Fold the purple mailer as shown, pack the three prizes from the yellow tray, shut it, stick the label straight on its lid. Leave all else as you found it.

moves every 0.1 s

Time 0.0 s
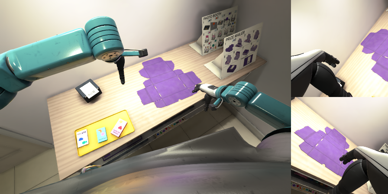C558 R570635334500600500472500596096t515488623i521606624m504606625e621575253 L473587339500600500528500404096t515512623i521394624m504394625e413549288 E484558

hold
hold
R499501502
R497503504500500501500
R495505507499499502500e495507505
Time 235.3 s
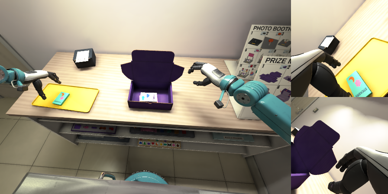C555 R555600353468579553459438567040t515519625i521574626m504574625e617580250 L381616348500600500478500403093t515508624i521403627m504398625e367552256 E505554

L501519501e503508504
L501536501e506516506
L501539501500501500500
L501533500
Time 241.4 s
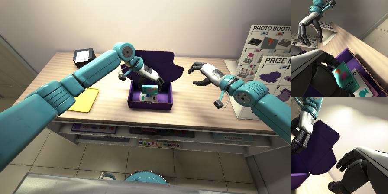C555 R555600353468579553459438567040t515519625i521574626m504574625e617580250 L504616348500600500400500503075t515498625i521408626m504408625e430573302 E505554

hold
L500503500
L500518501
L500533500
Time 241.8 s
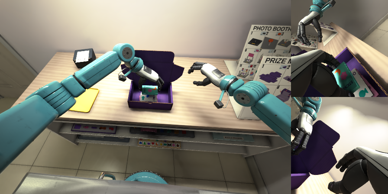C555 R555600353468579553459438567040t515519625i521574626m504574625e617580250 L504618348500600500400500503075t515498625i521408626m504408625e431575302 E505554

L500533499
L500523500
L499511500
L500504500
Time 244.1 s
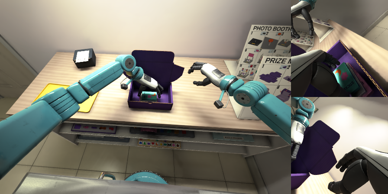C555 R555600353468579553459438567040t515519625i521574626m504574625e617580250 L504628348500600501400500503094t515508624i521399625m504399625e432578299 E505554

L500479500
L500484500
hold
L500499500
hold
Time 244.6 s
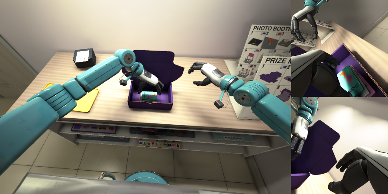C555 R555600353468579553459438567040t515519625i521574626m504574625e617580250 L504622348500600501400500503094t515508624i521399625m504399625e431576301 E505554

hold
hold
L491486499500494499500t500494500i500506500m500506500
L482473499500488499500t500488500i500511500m500511500
L472474499501485497500t500488500i500511500m500512500
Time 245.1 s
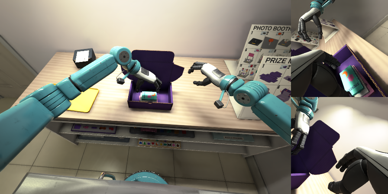C555 R555600353468579553459438567040t515519625i521574626m504574625e617580250 L500617348500600501400500495082t516502625i521406626m504404625e425575300 E505554

L467482498501484494500t499489500i500511500m500512500
R501500501 L463489499502484491500t499488500i500512500m500512500
L461491499502484490500t500488500i500511500m500512500
L461493499503485489500t500490500i500509500m500506500
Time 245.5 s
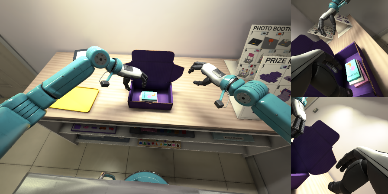C555 R555600353468579553459438567040t515519625i521574626m504574625e617579250 L486611347511599505405512472052t515487625i521420626m504420625e406577291 E505554

R500501501499500500500 L463493500503485489500t500498500m500505500
L467494501503486489500t500498500m500504500
R500500501 L471493502504486490500t500498500i500503500m500501500
R500500501 L474493504505486491500t501486497i500510498m500504499
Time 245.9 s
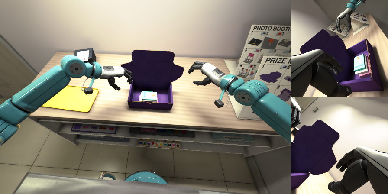C555 R555600354468579552459439568040t515519625i521574626m504574625e617579250 L472607348525596514416529453043t515483625i521426626m504425625e392579278 E505554

R500500502 L476493506506485491500t500498500i500502500m500501500
R500500502 L478494510508485491500i500497500
R500500502 L480494514508485491500
R501500503 L482495517508486491500
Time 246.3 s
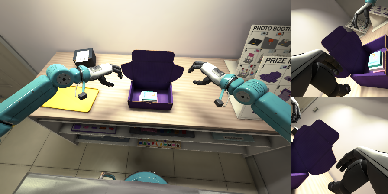C555 R555600354468579552459439568040t515519625i521574626m504574625e617579251 L462604353533589530433545440039t515480625i521426625m504426625e386579269 E505554

R501500503 L485495518509488492500
R500500503 L489494520509491492500e502506494
R499500504 L493492522508494492500e504503502
R497497512502498502500 L500491525507498493500e506498512
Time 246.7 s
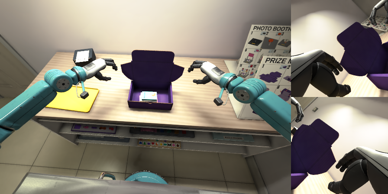C555 R555600356468579552459439568040t515519625i521574626m504574625e616579252 L458601362538580546448560439040t515480625i521425625m504426625e386582266 E505554

R494495519504496503500 L506491527506502494500e507494521
R494494520504496502500 L508493524505503496500e509495520
R495495517503496502500 L507495518503503497500e511501515
R496494515503496502500 L507495513502504498500e513506511
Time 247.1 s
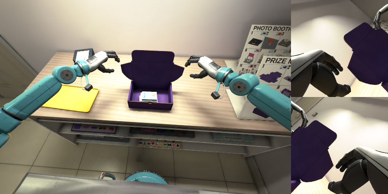C555 R553598363463576554458434563040t515519625i521574626m504574625e617572261 L460598371544575550451567444040t515480625i521425625m504426625e390581273 E505554

R498495516502497501500 L507496512502504499500
R496495516503497502500 L508497513502504499500
R495495515503497502500 L507496513502503498500
R496497512503497502500 L506496511502503498500
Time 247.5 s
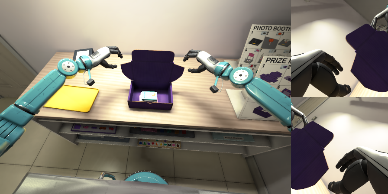C555 R551595370458572555457431558040t515519625i521574626m504574625e611576266 L464596377550572549449570449040t515480625i521425625m504426625e397583278 E505554

R497498507 L503498506
hold
hold
hold
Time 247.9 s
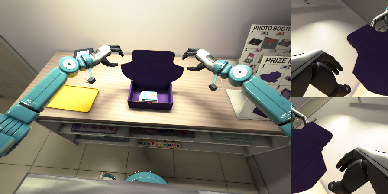C555 R550595372456571556457429556040t515519625i521574626m504574625e608578267 L465595378551571549449571451040t515480625i521425625m504426625e399584280 E505554

R492502505495501496500 L510502503496499505500
R483504509490502492500e503469523 L519504505491497509500
R483503509490503492500e497478521 L519503505491496509500
R483502503494503496500e492497511 L517502500
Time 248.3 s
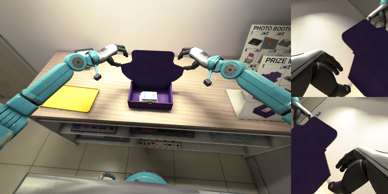C555 R545597375464579549452439564040t515519625i521574626m504574625e608570274 L470597380542580544444561443040t515480625i521425625m504426625e399578285 E505554

R486501495497504499500e493511499 L513501493498497502500
R491501487499507500500e493524487 L506500486499493501500
R497501484500512500500 L501500484500488500500
R499500487500516500500 L500500487500485499500
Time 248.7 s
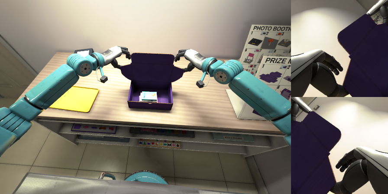C555 R541597371469581549457442569041t514519624i521574626m504574625e605578270 L473597376537581545447558438041t514481625i521425625m504426625e400583282 E505554

R501500492500518500500 L499500491500482499500
R501500495501520500500t504502500 L498500494500480500500t504498500
R501500494501520500500 L499501494500480500500
R499501493500517501500t506503500 L500501493500483500500t506497500e529523487
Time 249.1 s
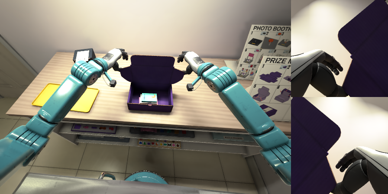C555 R543597368485581557478441578041t511518624i521574626m504574625e595592263 L471597373523581554467559426042t511483624i521425625m504426625e410595274 E505554

R494501492500514501500t507503500 L504501491500486499500t508497500e526518488
R488501489500511500500t508503500 L510501488500489499500t509497500
R486501489500507500500t509503500 L512501487500492500500t509497500
R491502494 Lt508497500
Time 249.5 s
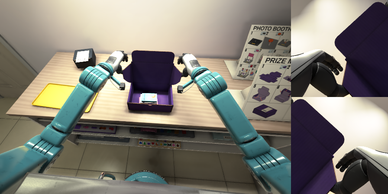C555 R541597364493581559490441580039t515520624i521574626m504574625e586599261 L473597369515581557480559422040t516480624i521425625m504426625e419601270 E505554

Rt505501500 Lt505498500
L502502500
Rt502500501 Lt502500500
R499502499500501501500 L502501500500500499500t501500500
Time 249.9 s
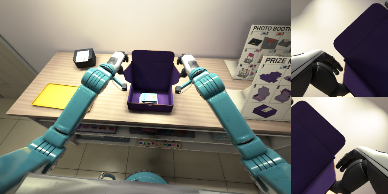C555 R540597364494581559491441580039t518520624i521574626m504574625e585599260 L473597368513581557480559422039t519479624i521425625m504426625e420602269 E505554

R497500498502501506500t501500501 L503500498501499493500t500501500
R494498496504502512500t500500501 L505498496502498487500
R493497495505502516500t499500500 L506498495503498484500t499500500
R493498496505503517500 L506498495502498483500t499500500
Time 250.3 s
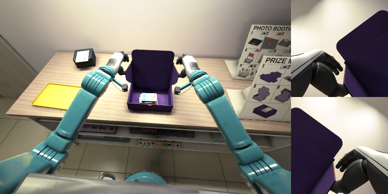C555 R538596362483576563503437578040t517519625i521574626m504574625e581603256 L475596367525576560491563423040t517480624i521425625m504426625e423605265 E505554

R494499497504503517500 L505499496501497483500
R495501497503503517500t500501499e486509487 L504501497500497483500e510507487
R496502498502503516500 L504502498500497483500e505504489
R496503499502503517500t501500499e487506490 L504502498500497483500e504503491
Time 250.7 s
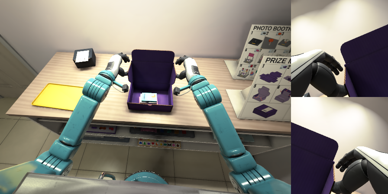C555 R536596361469567567522436574039t514520624i521574626m504574625e575606250 L477596366540567562510564424040t514480624i521425625m504426625e427607259 E505554

R496503499502503517500e489505491 L503503498499497483500t502501501e506504490
R496504499501503517500t504499500e491505492 L503504499499497483500e507504491
R497502499501502511500t505499501e493503495 L502503499499497489500t504501501e505502494
Rt506499501
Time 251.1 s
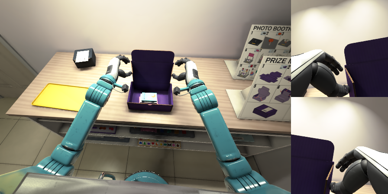C555 R535596361458558570538441572039t512520624i521574626m504574625e572608247 L478596365551558563527559424039t513480625i521425625m504426625e428609256 E505554

R499500500500500501500 L502500500500500499500t505502500
Rt506498501
Lt506502500
R498500500t506498500
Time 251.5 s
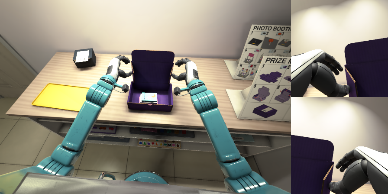C555 R535596361458558570538441571040t514520624i521574626m504574625e572608247 L479597365552558563528559424040t514480624i521425625m504426625e428609256 E505554

R497502497 L501502497
R496506493e504501494 L502506492e495501494
R496509489e506501491 L502509489e493501491
R497511488e502502488 L501511488
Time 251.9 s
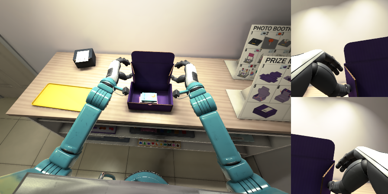C555 R534598359457557570538441571039t518520624i521574626m504574625e574609244 L479598362552558563528559424040t517480624i521425625m504426625e427609254 E505554

R498511488e498503486 L500511488t502502500
R498511489t501498501e497503486 L499511489
R499511489t500499501 L499511489t500502500
R499512490t499499501 L500512490
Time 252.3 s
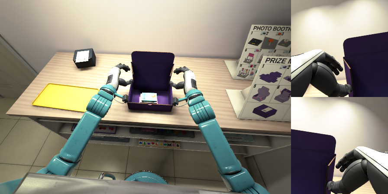C555 R533603354457558570538442572041t518519625i521574626m504574625e573610238 L479603358552558563528559424041t518481624i521425625m504426625e427610247 E505554

R499509492t498499500 L500510492
Rt498500500 Lt499501501
Rt498501499i500500499 L500501499t498499500
Li501501500
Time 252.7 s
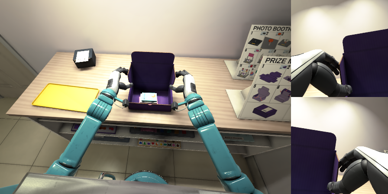C555 R533605352457557570538442572041t517518625i521575626m504574625e572610236 L479606355552558563528559424043t517483625i521425625m504426625e427611244 E505554

hold
Rt499500500 Lt499499500i501502500
R500500499500498500500i501499500 L500500500500502500500
R503500498500492499500 L498500498500508501500
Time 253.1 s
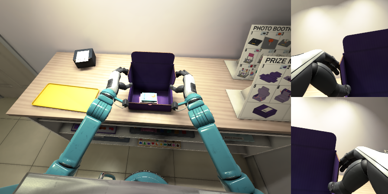C555 R533605351457558569538442572041t515519624i521575625m504574625e573610236 L479605355552558563527559424040t515481624i521425625m504426625e426610245 E505554

R505499497500486498500 L496500497500514501500
R505499497500483498500 L494499498500517502500
R505499498500483498500 L494498499500518502500
R506499499500483497500 L494498500501517503500i500501500
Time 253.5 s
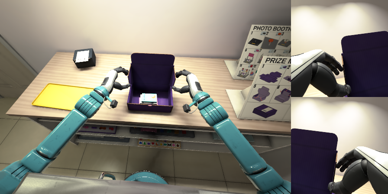C555 R535605350444559559519441578040t515519624i521574625m504574625e593602241 L477605354563559550508559420040t515481625i521426625m504426625e405602253 E505554

R507498500500483497500i500500501 L494498501501517503500
R507497501499483497500 L494498502500517504500
R507497503499483496500 L493497504500517504500
R509496505500483495500 L492496506500516505500
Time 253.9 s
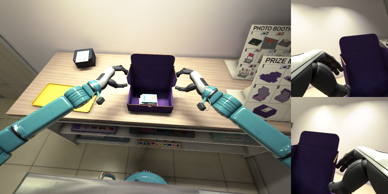C555 R537604350434562543496441580040t515519624i521574626m504574625e612585252 L475604354571562534485560421039t515481625i521427625m504426625e389584266 E505554

R510495508500484494500 L492495509501516505500i500499500
R510494511500485494500 L492494512501516506500
R509493514499485494500i500500499 L492493515500515506500e500450536
R506492516499488494500 L496492517500512506500
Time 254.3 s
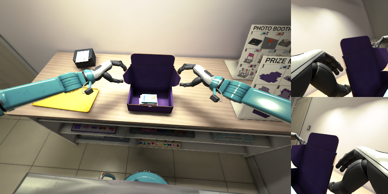C555 R541602354432567528474442577040t515519624i521574626m504574625e618562267 L471602359572567519463559428040t515481625i521426625m504426625e384562282 E505554

R503490518500491495500 L501491518500509505500
R499488522501493496500 L505487522501506504500
R497487525501495497500 L507486524501505503500
R497491517 L505491516501503502500
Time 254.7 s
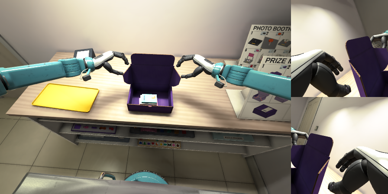C555 R542598361433571521463443573040t515519624i521574625m504574625e614551278 L472598366569571512453557433040t515481625i521426625m504426625e390552292 E505554

L502497506
hold
hold
R489499498499500500500 L510499495499500500500
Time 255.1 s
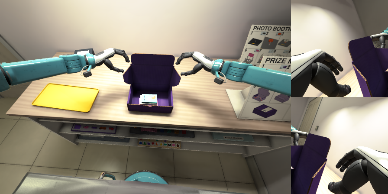C555 R541596364433571521462443573040t515519624i521574625m504574625e613550279 L473596369569572511451557434040t515481625i521426625m504426625e391551294 E505554

R479498495498500499500 L518498491498500500500
R478498493 L519498490498500500500
R483500492499500500500 L516499491
R485501493500500500500 L514500491
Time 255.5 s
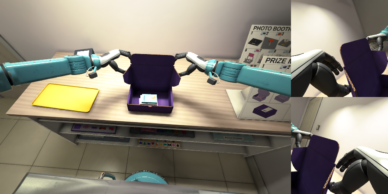C555 R533596362434572519461445574040t514519624i521574625m504574625e612550280 L480596365569572510451555432040t514481625i521426625m504426625e392551294 E505554

R486501493501499500500 L513502490501500499500
R490504491503499500500t502501500 L509504490503500499500
R494506489504500500500 L504506489504500499500t503499500
R496508488505500501500t503502500 L502508488505500499500t504499500
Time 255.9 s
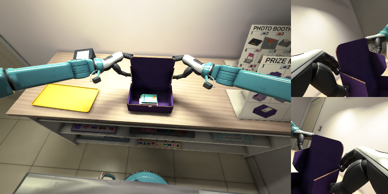C555 R530597358434572522461442572040t513519624i521574625m504574625e613554278 L483597361569571512452558434040t513481624i521426625m504426625e391555292 E505554

R497510488506500500500 L502510487506500499500
R497510488507500500500t504501501 L502510488507500499500t504500500
R498508489506500500500 L501508488506500499500t504500500
R499505493504500500500 L500505492504500500500t504500500
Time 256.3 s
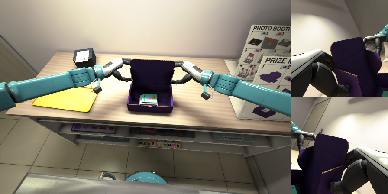C555 R529600354434570527460437567040t514519624i521574625m504574625e614562272 L483600357569570518452563439040t514481624i521426625m504426625e389563287 E505554

R499502497t503501500
hold
hold
Rt503500500
R499501499i500500501 L500501499
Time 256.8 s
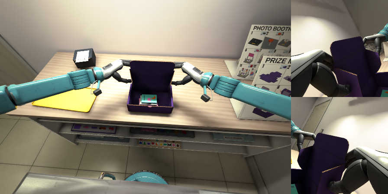C555 R529600353435570529460436565039t515520625i521574625m504574625e614563271 L483600356569569520452565441040t516481624i521426625m504426625e388564286 E505554

R499504495502499501500t502500500 L500504495502500499500t502500501
R498506491504499500500 L500506491504500499500
R498508490505500500500i500499500 L500508489505500499500t501500501
R499509490506500500500t501499500i500499499 L500509489506499500500
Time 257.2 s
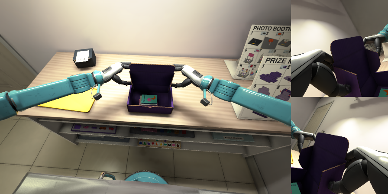C555 R529602350434568532460433562040t516520624i521575626m504574625e615568268 L483602353570568523453568444041t516481625i521425625m504426625e388568282 E505554

R499511490506500500500 L500511490506500500500
R499511491506500500500 L500511491507500499500
R499510492507500500500 L499511492507500499500t500500499
R499510492506500499500 L499510492506500500500
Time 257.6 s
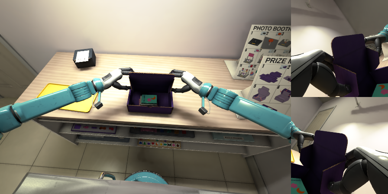C555 R529606347434565538460427555041t516519624i521575625m504574625e614575262 L483606349570565530453573450041t516481625i521425625m504426625e388576276 E505554

R499506495504500500500 L500506495i500502500
Ri500498500
R499501500500500500500t500500499 Lt500499500
Li500502500
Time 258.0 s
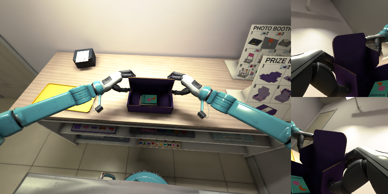C555 R528607345435564540459425553041t516519624i521575625m504574625e613578260 L482607348570564531453574453041t515481624i521425625m504426625e388577274 E505554

Rt500501500
Rt500499500i500499500
R500503498502500500500t500504500i500497500m500498500 L500503498502500499500i500503500
R499506495505500500500t501509499i500494499m500496499 L500506494505500499500
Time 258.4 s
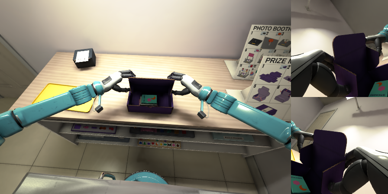C555 R528608345435564541459425552041t515518624i521575625m504574625e613578260 L482608348570563532453575453041t515481624i521425626m504426625e388578274 E505554

R499508493506500500500t501513499i500492499m500496499 L500509492507500500500
R499509492506500499500t501509499i500494499 L500509492507500500500
R499509492507500499500t501505500m500498500 L500509493507500499500
R499509493507500500500t501500500 L500509493506500499500t502499501
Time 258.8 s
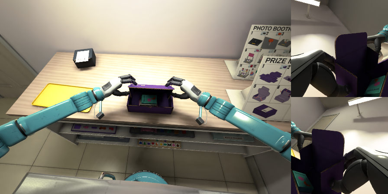C555 R528611342435561546459421546032t515525624i521573625m504570624e611584255 L482611345571560537454579460040t514481624i521426626m504426625e390584269 E505554

R500507496505500500500t501499500i500496500 L500507495504500500500
R500504498i500497500
Rt502499500i500498500m500501500 Li500501499
Ri500499500
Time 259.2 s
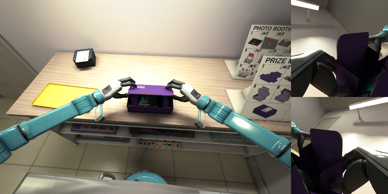C555 R528613341435558549459419541032t514523624i521572625m504569625e610586253 L482613344571558540454581464040t514481625i521427626m504426625e390586267 E505554

hold
Rt502499501 Lt502498499
R499500500498500497500 L500500500500500502500t503502499i501496500m500496500
R499499500495499490500 L498499498499500508500t503509499i501489500m500490500
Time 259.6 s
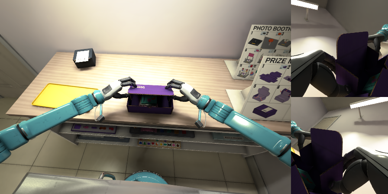C555 R528613341437561548456421543035t515522625i521572625m504570625e611585254 L482613344569560540452580464043t515482624i521425625m504424625e390585267 E505554

R500498500494499485500t501500500 L497499497497500513500t503517499i500483500m500485500
R501498500493499485500 L497499497496501514500t502524499i499482500m500483500
R501499500493498486500 L498500498495502513500t501526498i499486501m500483500
R502500500493498488500i500498500 L498502500494502513500t500521498i500489500
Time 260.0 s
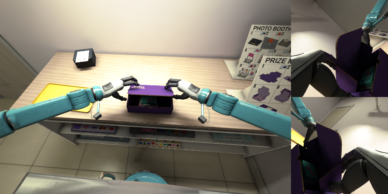C555 R529612341451577540439437548037t515521625i521574626m504570625e616571262 L481613342556575535436566460091t517509623i521403626m504403626e385575273 E505554

R502501500493498490500m500501501 L500501501494502512500t498505500
R502501500493498493500 L501500501493502511500t498495502i500498500
R502501500494497495500t500498500i500500499m500504501 L502501504491503511500
R502502500494497496500m500503500 L504502508488504511500
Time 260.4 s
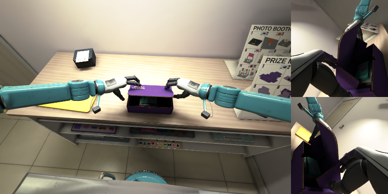C555 R530612340458585532432447551039t515521624i521577626m504573626e618558270 L481614343544587523425550456094t516508624i521400626m504400625e385559285 E505554

R502503501494497497500i500498499 L505502512487504511500t499498500
R502502501494496498500i499496500 L506502515486505511500
R502502500495496499500i499495500 L505503516487504510500
R502503500495496499500i499494500 L504503514489503509500
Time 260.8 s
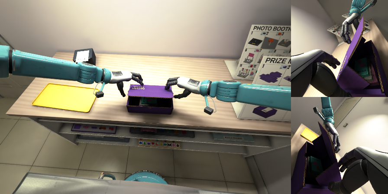C555 R531613340458588523429453552042t515520624i521578626m504574625e616550275 L483616348532595504417530453092t515507624i521400626m504400625e399537301 E505554

R501503500496497499500i500493500 L504504509491503507500
Ri500492499 L504504506493503505500
L504505503495503503500
Ri500492499 L503506502497503502500
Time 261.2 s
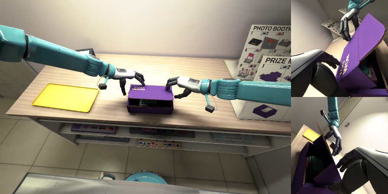C555 R531613340458589520427454551040t515519624i521575625m504574625e615547277 L484617350526596493413520455092t515507624i521400626m504400625e411530307 E505554

L502505501498502501500
L501503500
hold
Ri501494499
